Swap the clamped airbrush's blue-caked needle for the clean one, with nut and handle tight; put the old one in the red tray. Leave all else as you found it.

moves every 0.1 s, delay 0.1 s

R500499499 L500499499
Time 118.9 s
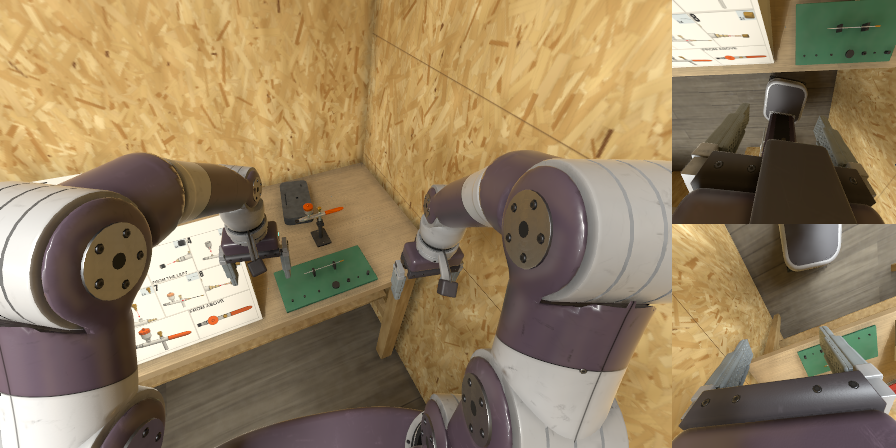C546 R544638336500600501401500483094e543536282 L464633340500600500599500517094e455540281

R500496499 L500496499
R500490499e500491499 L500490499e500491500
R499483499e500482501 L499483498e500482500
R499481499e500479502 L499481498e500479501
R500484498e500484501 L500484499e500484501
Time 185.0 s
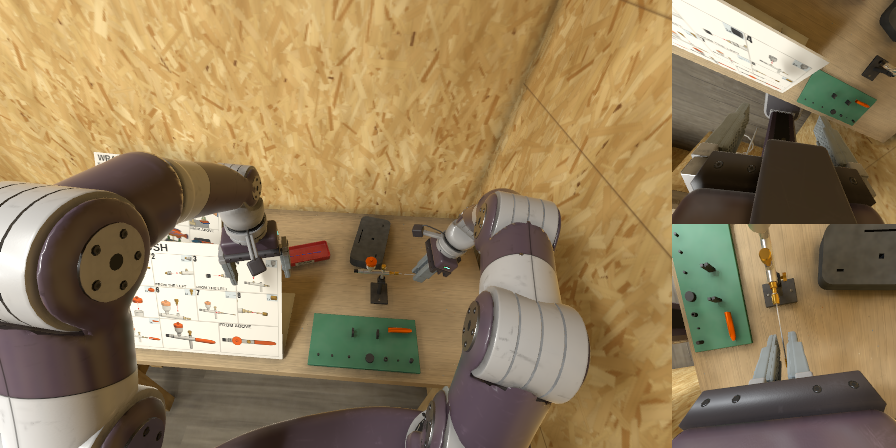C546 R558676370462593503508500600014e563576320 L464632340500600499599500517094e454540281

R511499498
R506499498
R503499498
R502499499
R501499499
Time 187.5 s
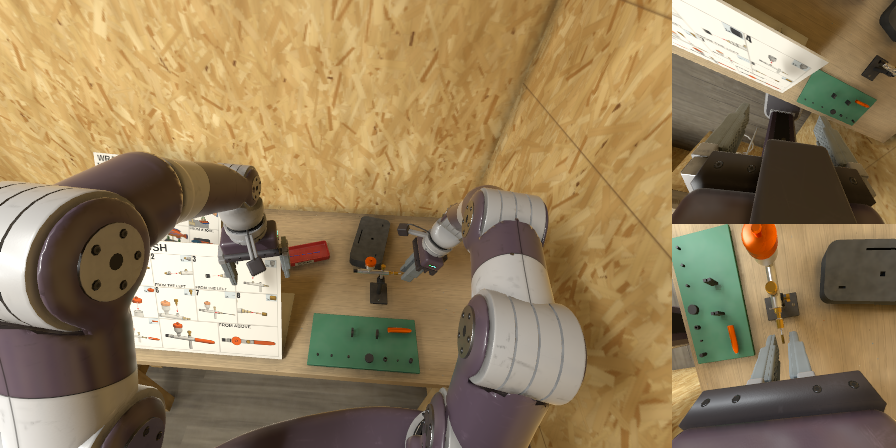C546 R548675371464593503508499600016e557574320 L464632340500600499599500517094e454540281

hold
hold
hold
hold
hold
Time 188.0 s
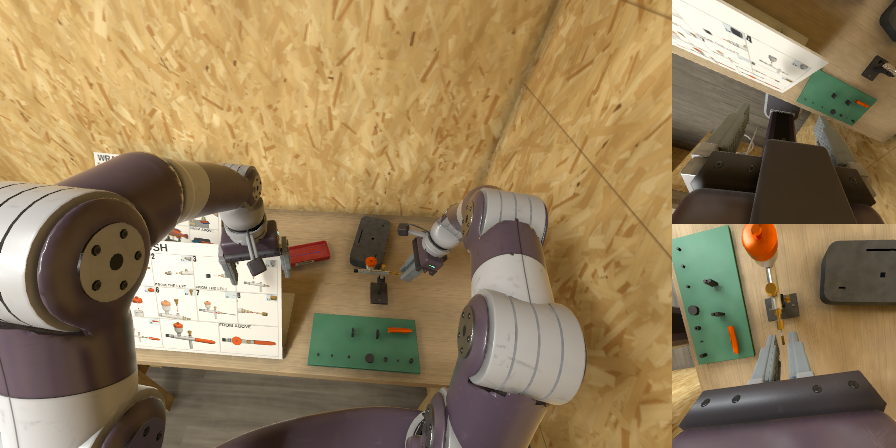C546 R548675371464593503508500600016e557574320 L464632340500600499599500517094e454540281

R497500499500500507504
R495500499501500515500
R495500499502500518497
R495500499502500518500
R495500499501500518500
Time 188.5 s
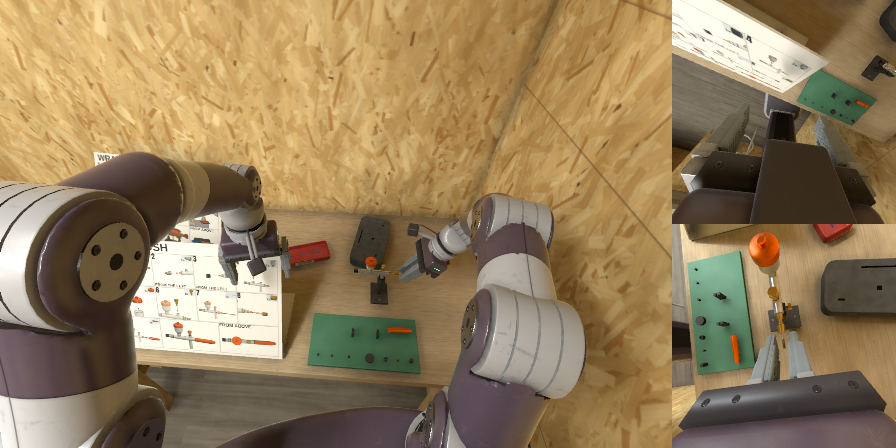C546 R546676371445583505508500600017e562578321 L464632340500600499599500517094e454540281

R495499500501501517500
R495499500502501517500
R495498499502500518500
R495498499502500518500
R495499499502500517500
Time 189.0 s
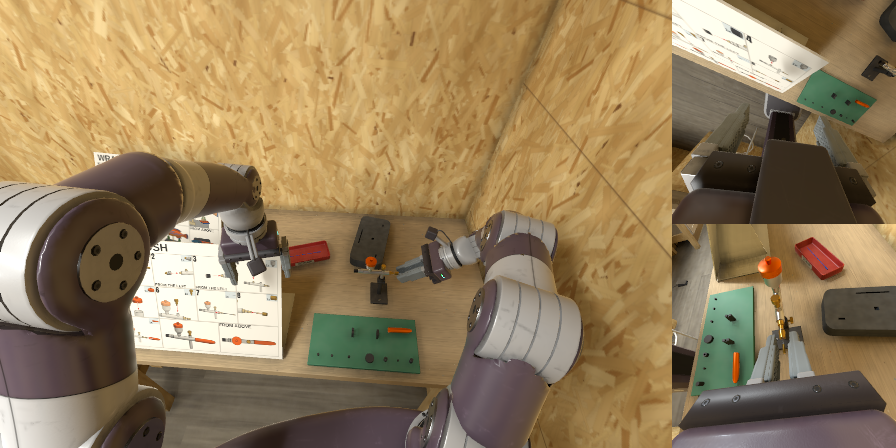C546 R544675371421561506508500600017e570589324 L464632340500600500599500517094e454540281

R496499499501501517500
R496498499501501518500
R496498499502500518500
R496498499502500517500
R496498499501500517500
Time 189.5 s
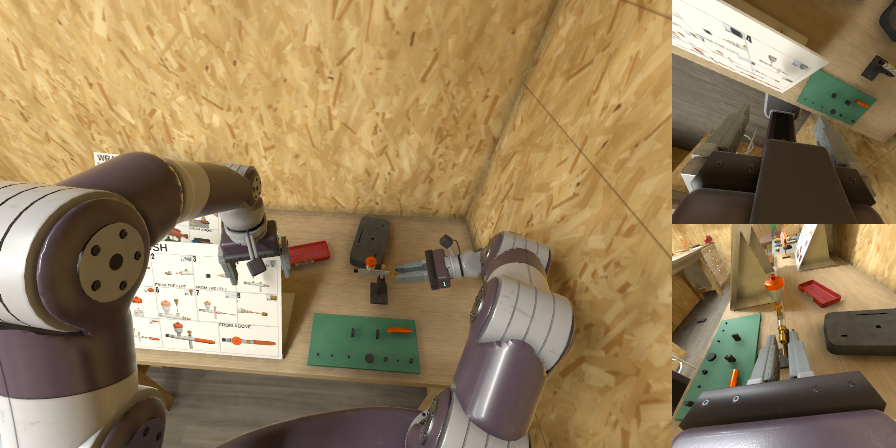C546 R542675371405531508508500600017e576604326 L464632340500600500599500517094e454540281

R497498499501501518500
R497498498501501518500
R497498498502500516500
R498499499501500510500
hold
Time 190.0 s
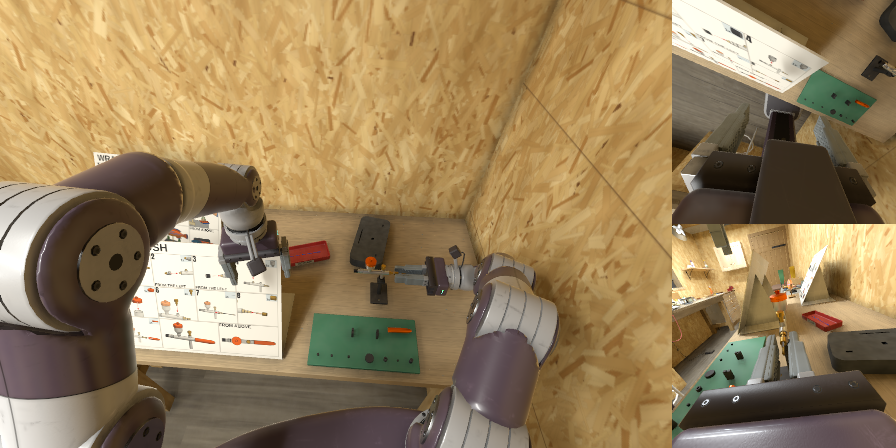C546 R541675371400501508508500600017e578620328 L464632340500600500599500517094e454540281

hold
hold
R499499499500500500483
hold
hold
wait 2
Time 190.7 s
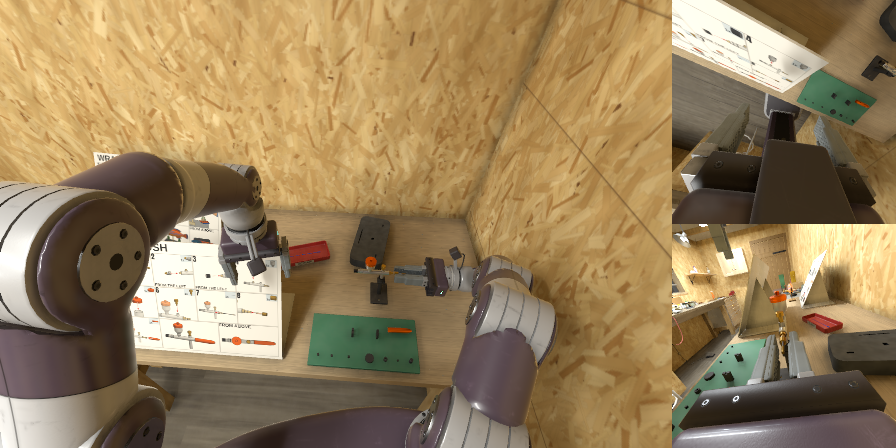C546 R541675371400499508508500600017e578623328 L464632340500600499599500517094e454540281

hold
hold
hold
R499498499488500501500
R499498498466500502500
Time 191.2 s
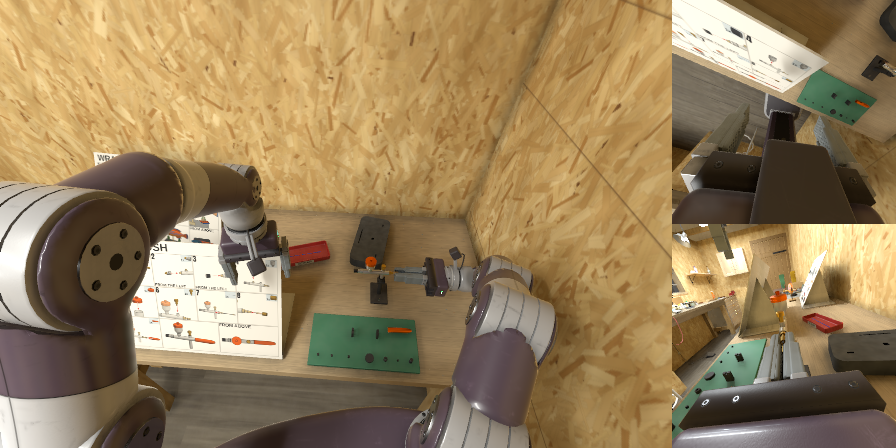C546 R541675371400499508508503600007e578623328 L464632340500600499599500517094e454540281

R499498497451500504500
R499497497447501504500
R499497498447500504500
R499497498447500504500
R499497498446500504500
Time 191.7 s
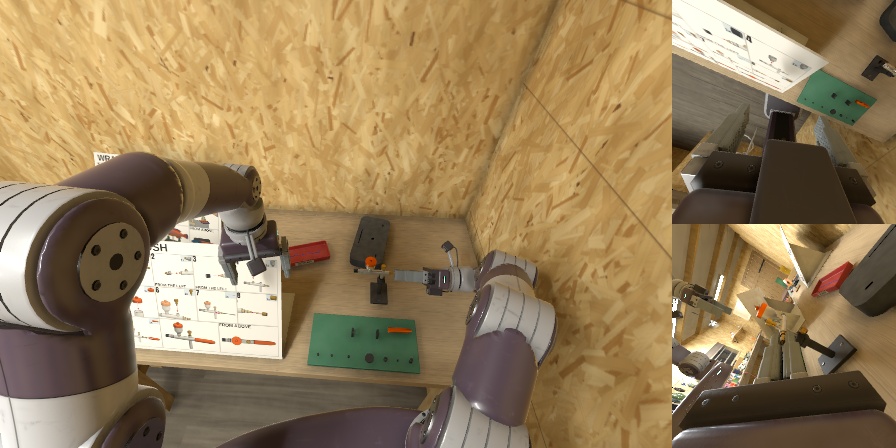C546 R541674370400500508505583556007e579620329 L464632340500600499599500517094e454540281

R499497499446500504500
R499497499447500504500
R499497500446501504500
R499497500445501504500
R499497500446500504500
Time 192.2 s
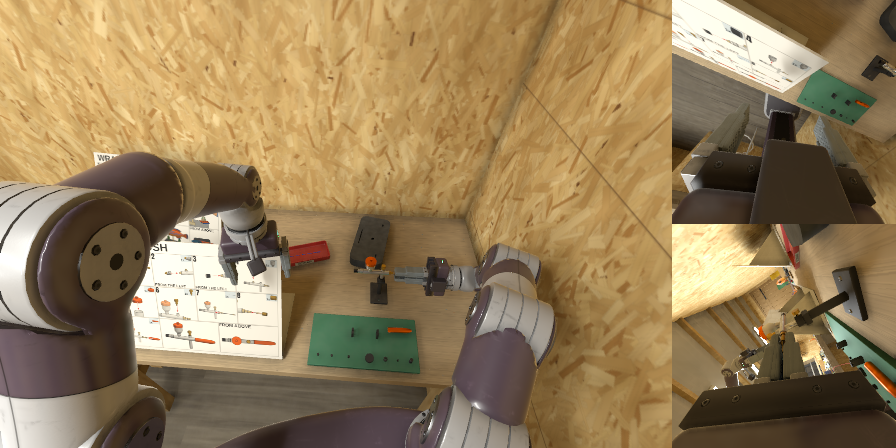C546 R541673370400501508497590457007e580617331 L464632340500600499599500517094e454540281

R499498501446500505500
R499498501446500505500
R499499501446500504500
R499499501446500504500
R499499501446500504500
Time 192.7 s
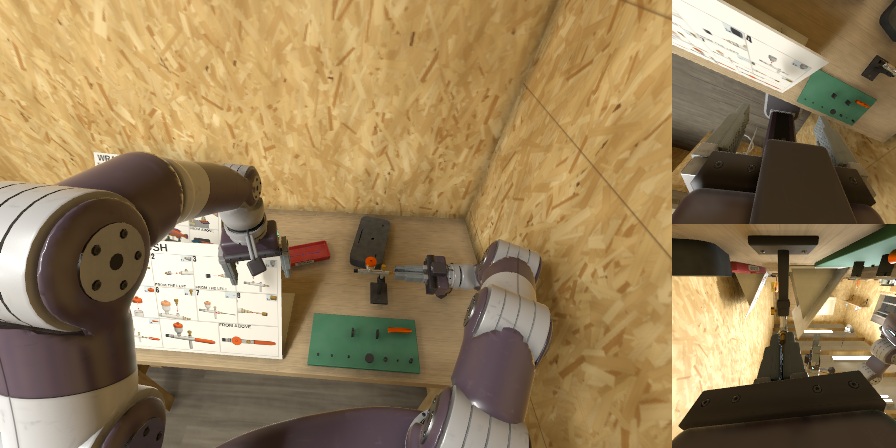C546 R541672371400500508493508401007e581616332 L464632340500600499599500517094e454540281

R499500500446500504500
R499500500446500504500
R499500500446500504500
R499500500458500504500
R499500499480500502500
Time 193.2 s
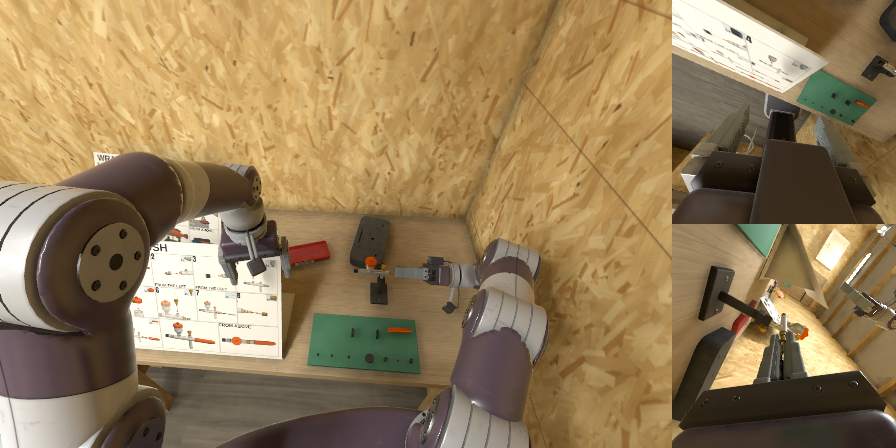C546 R541673372400500507495420440008e581616333 L464632340500600499599500517094e454540281

hold
hold
R499499499500500500514
R499499499500500500513
hold
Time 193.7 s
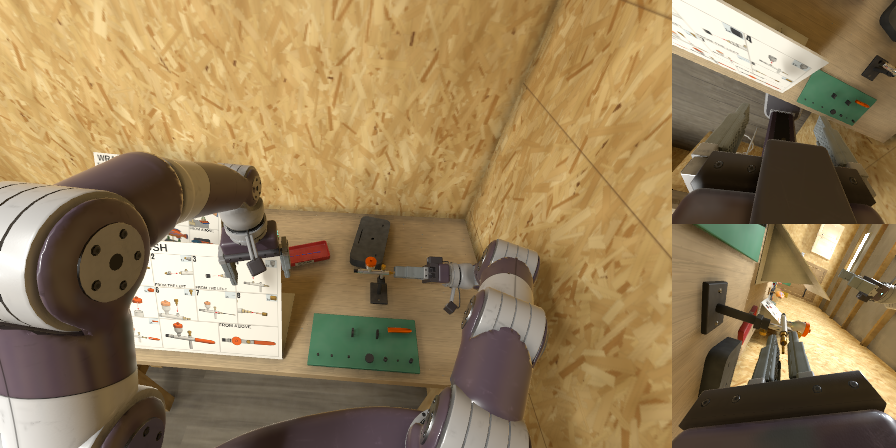C546 R541673372400500507497414449021e581617333 L464632340500600499599500517094e454540281

hold
R499498498504500499500
R499498498523500498500
R500498498544500497500
R499498497553500496500
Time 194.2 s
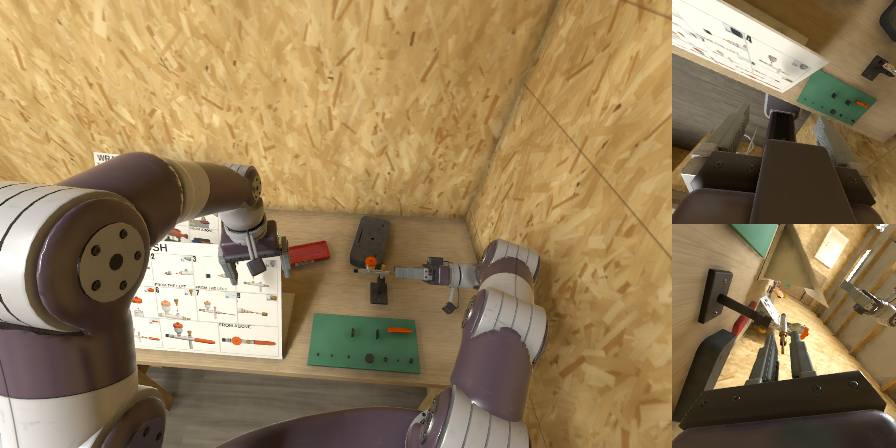C546 R541673372400500507495430429020e581616333 L464632340500600499599500517094e454540281

R499498497554500495500
R499498497554500495500
R499499497554500496500
R499499497554500496500
R499500497554500496500
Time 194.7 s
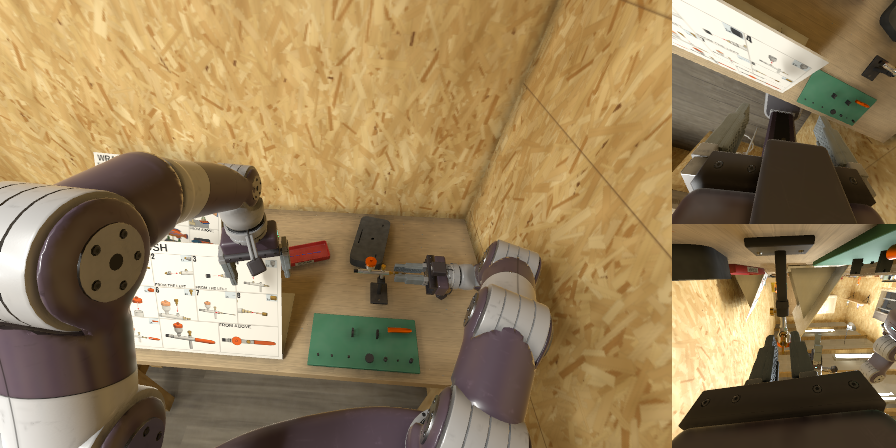C546 R541673371400500507493526404020e581616332 L464632340500600499599500517094e454540281

R499500497554500495500
R499500498554500495500
R499500498554500496500
R499500498554500496500
R499501499554500496500
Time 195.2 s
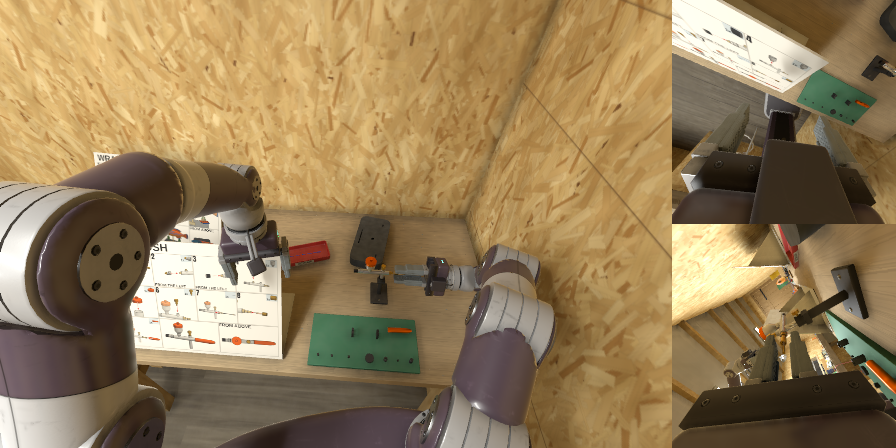C546 R541673370400500508498596474020e580617331 L464632340500600499599500517094e454540281

R499501499554500496500
R499501499554500496500
R500500500554500496500
R500500500554500496500
R499500500554501496500
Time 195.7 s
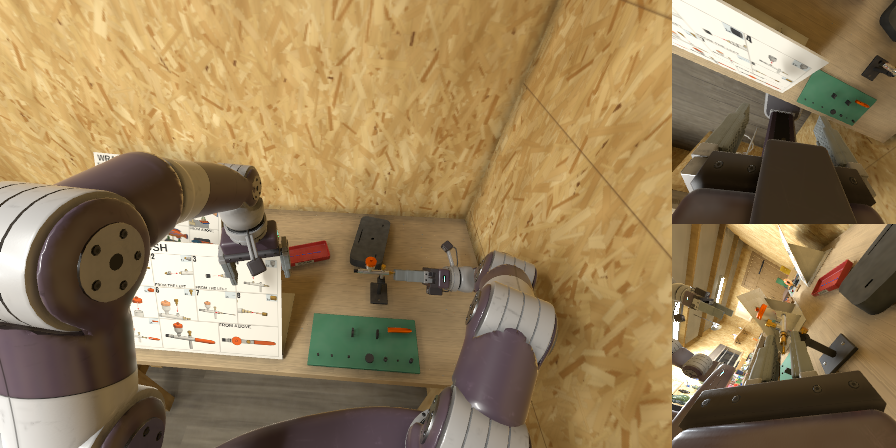C546 R541674371400500508505571570020e579620329 L464632340500600499599500517094e454540281

R499500501554501496500
R499498501550500494505
R500492500530499489500
R502486498509499484500
R503483496500499482497
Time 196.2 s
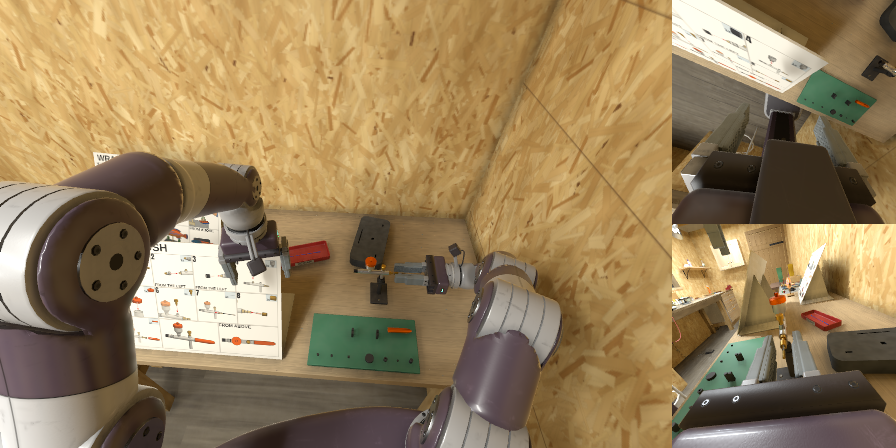C546 R541673371401508509509500600025e578618327 L464632340500600499599500517094e454540280

R503484495498499481500
R503488491497499481500
R503493486497499481504
R502499480498500481500
R501503475498500481500
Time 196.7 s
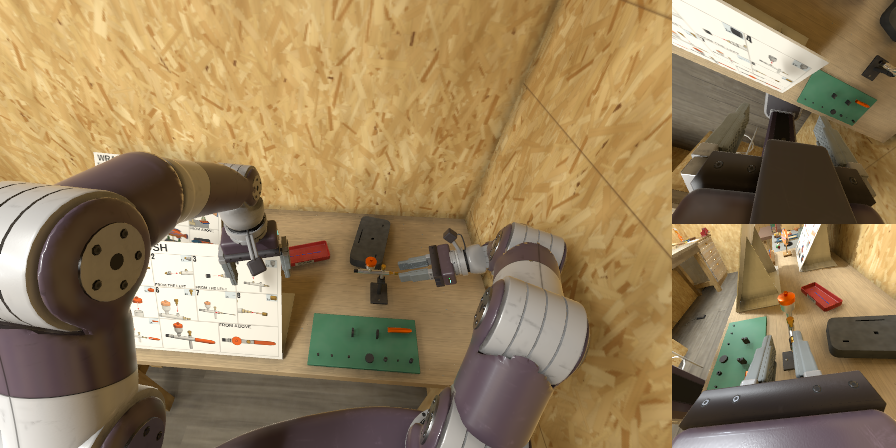C546 R543667367410542508509499600026e575594322 L464632340500600499599500517094e454540281

R501505472498499481500e488465485 Le500499500
R502506471498499481500
R502507473498499481500
R501509475497499481500
R500514477497500481500
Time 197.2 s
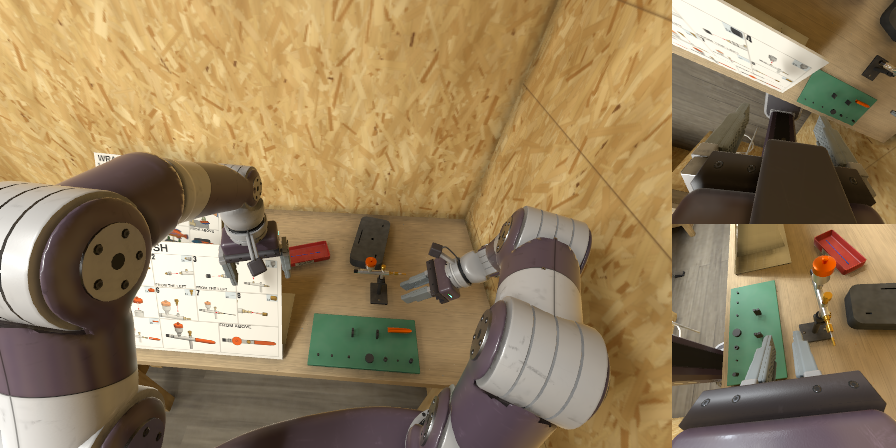C546 R544671353430571507508499600026e568577313 L464633340500600499599500517094e454540281

R498520479498500480500
R496526483498500480500
R496528487498500481500
R497524491499500485500
R497517493499500489500
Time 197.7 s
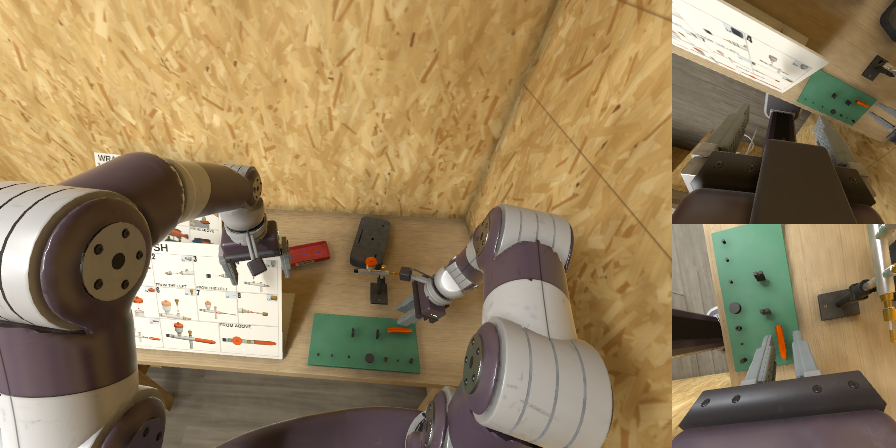C546 R543685344459591504508500600026e558572310 L464633340500600499599500517094e455540281

R498510495499500493500
R499505496500500496500
R499503497500500497500
hold
hold
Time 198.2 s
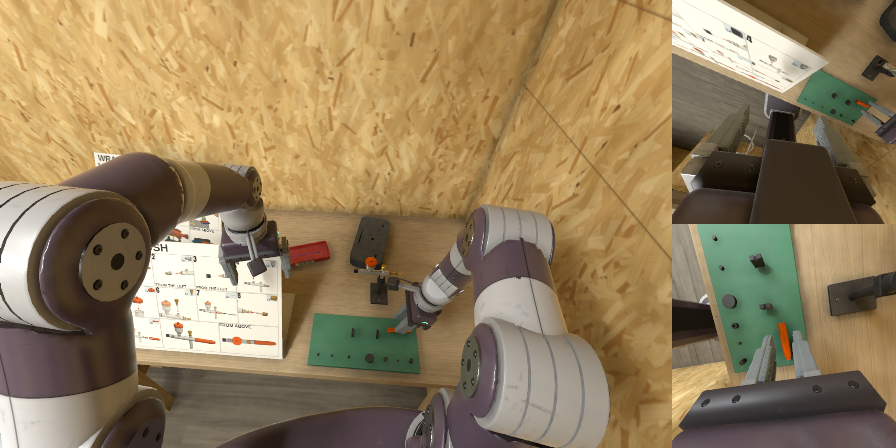C546 R542690343468595503508500600026e554573311 L464632340500600499599500517094e455540281

hold
R500507498500499500496
R499515498
R499516498500499500500
R499512498
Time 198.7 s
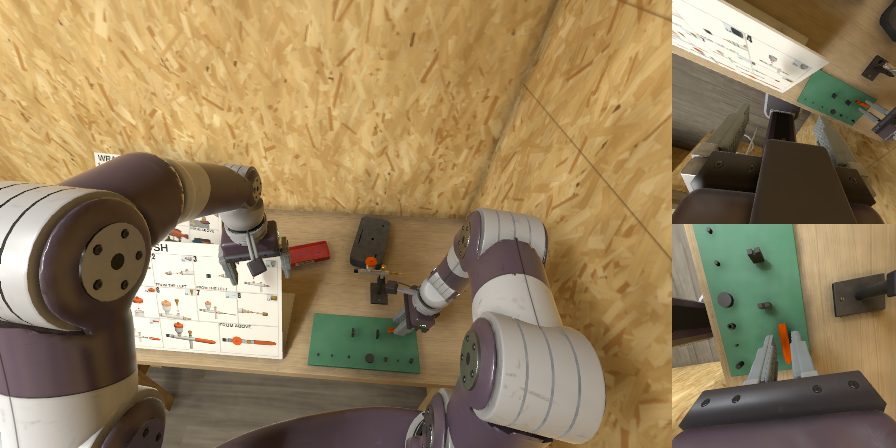C546 R542694343468595502507500600022e554576313 L464632340500600500599500517094e455540281

R499508498501499500500
R499505498
R500502498
R500500499
hold
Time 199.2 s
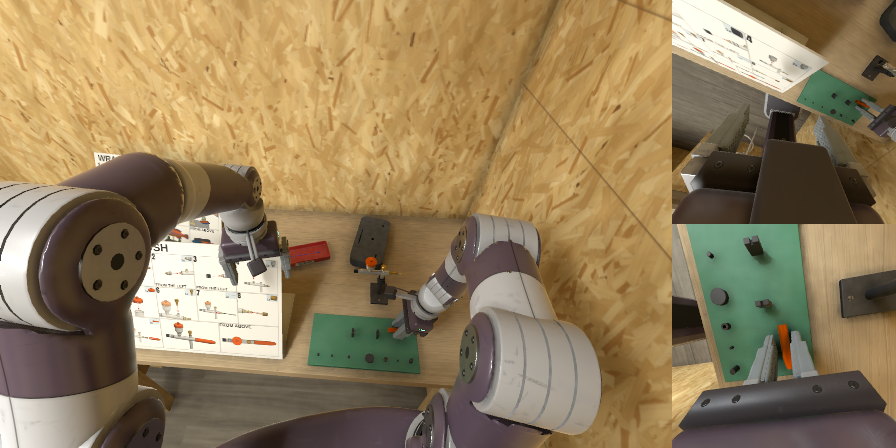C546 R542698342468595502506500600022e555580314 L464632340500600499599500517094e455540281

R500500500500500500484
hold
R499500499
hold
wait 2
R500492498
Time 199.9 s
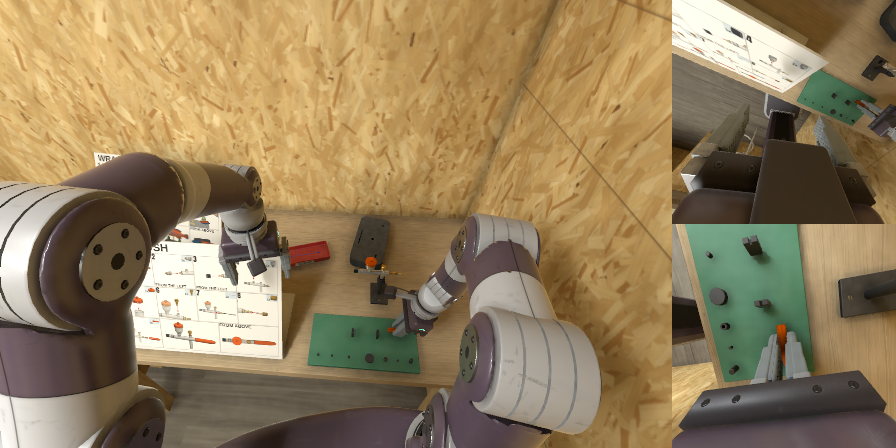C546 R542698342468595502506500600011e554580314 L464633340500600499599500517094e454540281

R503483499
R508474505
R513469512500501500500
R518469522
R522470531
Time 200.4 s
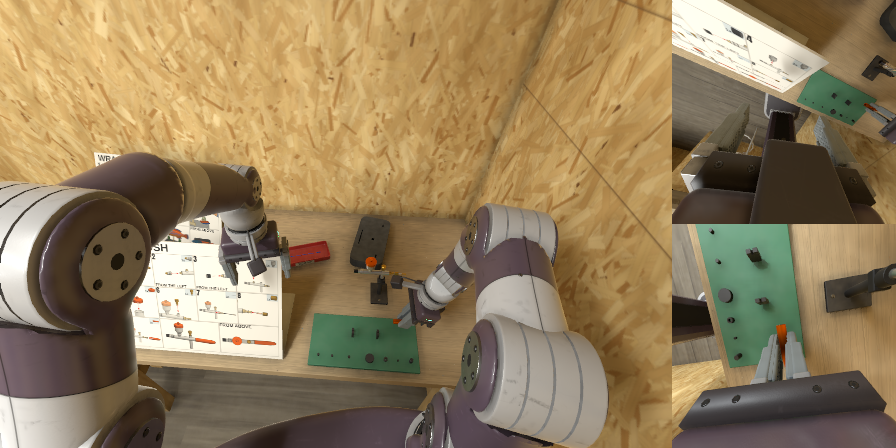C546 R546688345468595503507499600011e556572311 L464632340500600499599500517094e455540281

R523474535499501500500
R520477536
R511485532500501499500
R504492528
R500496521
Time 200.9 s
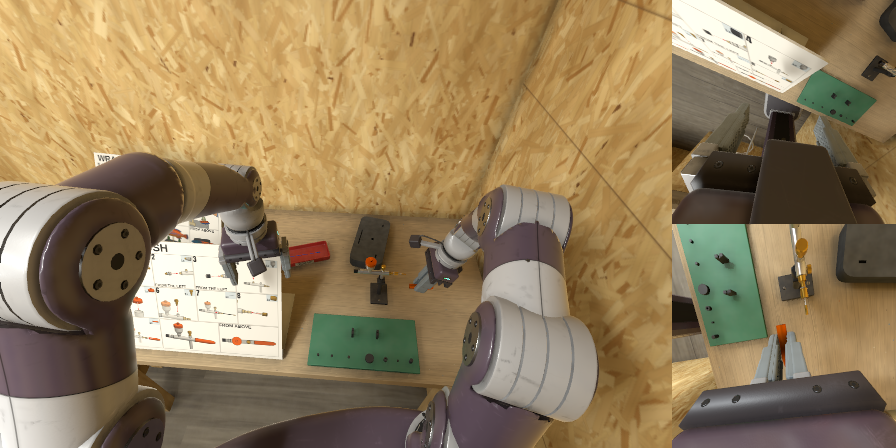C546 R556675363468595502508501600011e560570316 L464633340500600500599500517094e454540281

R499498515
R499499507
R499499501501500500500
hold
hold
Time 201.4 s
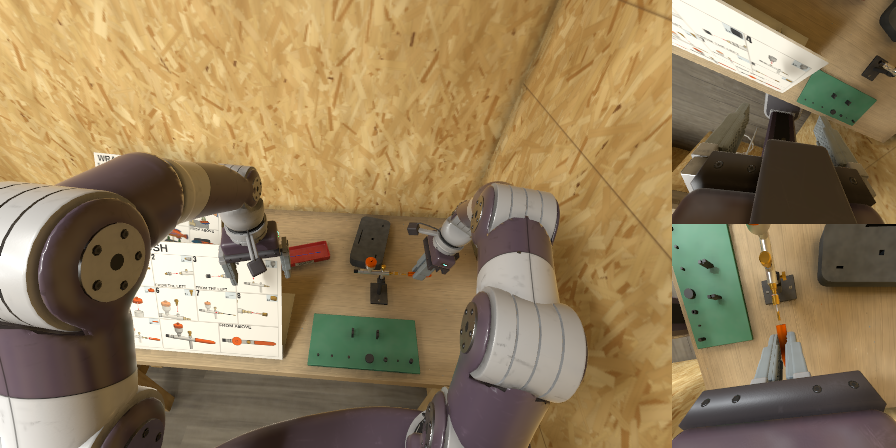C546 R556674370469595502508500600011e560572320 L464633340500600499599500517094e454540281

hold
hold
hold
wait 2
R495500500501500503500
R489501500501500506500
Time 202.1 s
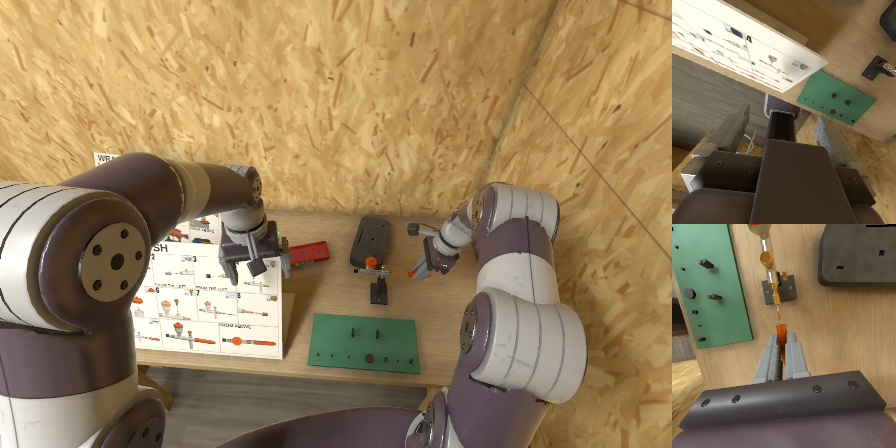C546 R556674370468595503508500600011e560572320 L464633340500600499599500517094e454540281

R487502500501500507500
R487501500500500506500
R490500500
R493499499
R496498499
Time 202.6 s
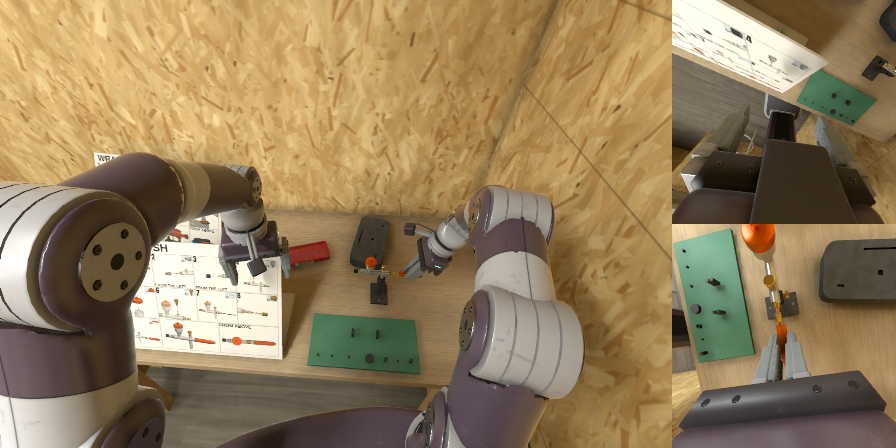C546 R550675371460591503508500600011e560574321 L464633340500600499599500517094e454540281

hold
R499498499
R499497499
hold
R499497499
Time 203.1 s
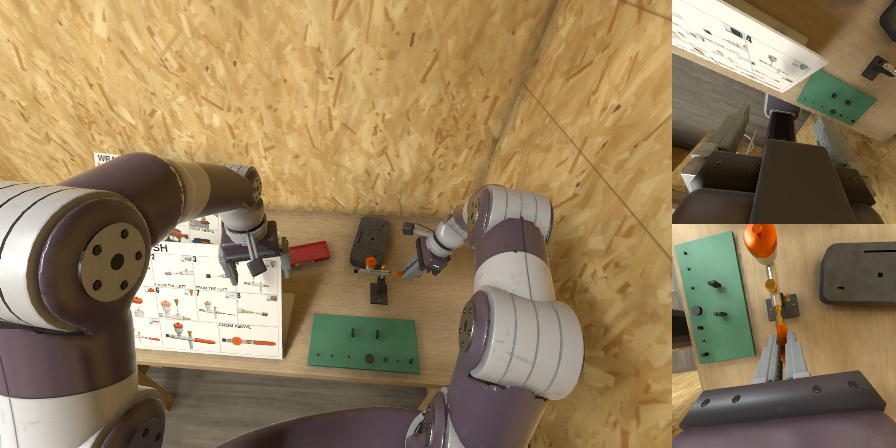C546 R549675371460592503508500600011e559574321 L464633340500600499599500517094e454540281

R498498499
R497498499501500499500
hold
R498499499
hold
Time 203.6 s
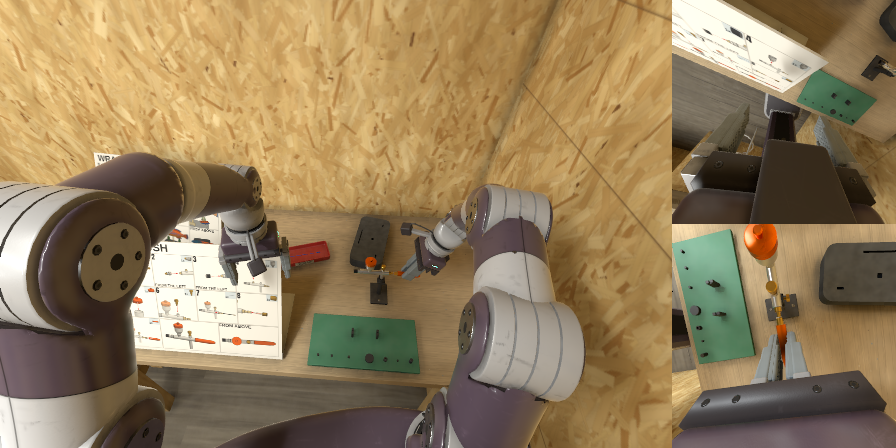C546 R549675371461592504508499600011e558573321 L464632340500600499599500517094e454540281

hold
hold
R495499499500500498500
R490500500500500496500
R490500500
R492500500
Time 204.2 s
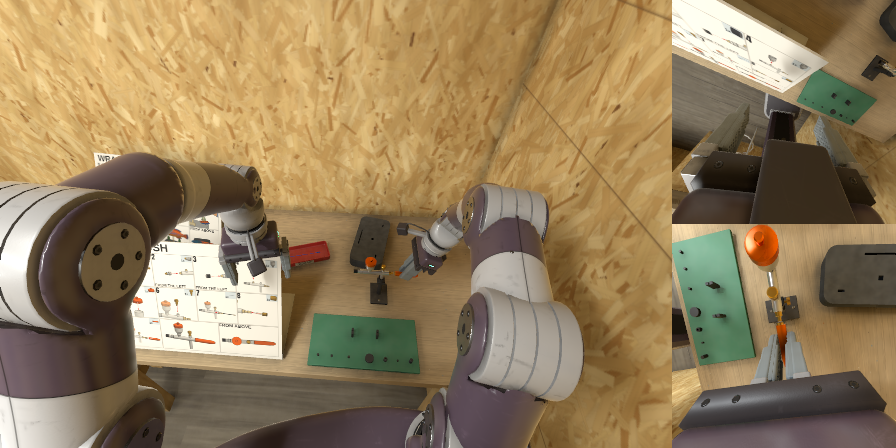C546 R547675371464593504508499600011e556573321 L464632340500600499599500517094e454540281

R494500500
R496500499
R496499499500500498500
R496499500500500497500
hold
